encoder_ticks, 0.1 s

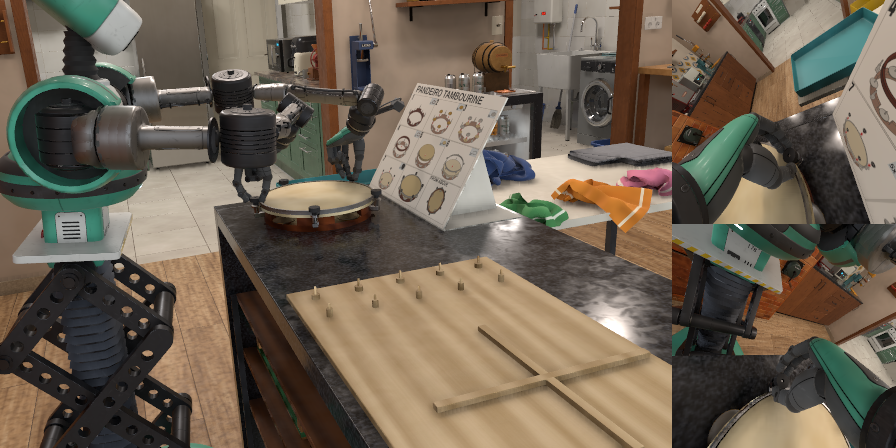R joints 91 14 -89 87 124 -82 -81, 347 82 66, -2 3 -100, -87 49 3, 21, tips 15 29 124, 24 65 125, 6 66 125, -10 41 66, -22 39 59. L joints 97 6 -104 35 79 -115 140, 597 197 68, -1 3 -100, 43 -90 -3, 22, tips 15 -28 124, 24 -65 125, 6 -65 125, -10 -40 66, -22 -39 59. Torso joints 281. Base. Camera 258 -1365 444, 18 94 -30, 98 -20 -6
3079,2213,1040,3042,3458,1115,1127,21,15,29,124,24,65,125,6,66,125,-10,41,66,-22,39,59,3157,2113,863,2449,2943,740,3641,22,15,-28,124,24,-65,125,6,-65,125,-10,-40,66,-22,-39,59,281,0,0,2048

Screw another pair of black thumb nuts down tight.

3077,2243,1040,3079,3446,1164,1194,19,15,30,124,24,62,125,7,64,125,-10,41,66,-21,39,59,3169,2157,862,2546,2927,759,3622,19,15,-31,124,24,-62,125,6,-62,125,-10,-40,66,-21,-39,59,281,0,0,2048
